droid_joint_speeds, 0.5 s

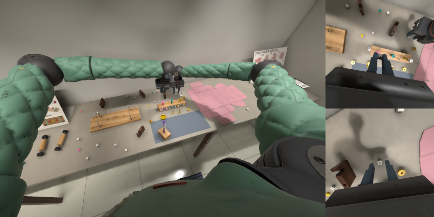R joints 79 51 -100 89 -98 72 -131, 829 -374 37, 0 0 -100, -17 -99 0, 32. L joints 90 9 -99 102 68 -82 96, 701 -207 199, 33 0 -95, 1 -100 0, 13. Torso joints 721. Base. Head -17 49. Camera 140 -29 696, 62 -19 -76, -30 -95 0

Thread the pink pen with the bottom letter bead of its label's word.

[-0.01, -0.01, 0.00, -0.01, 0.00, -0.01, 0.03, 0.71, -0.01, 0.00, -0.01, 0.00, -0.01, 0.01, -0.01, 0.92, 0.000, 0.000, 0.000, 0.000, 0.00, 0.00]
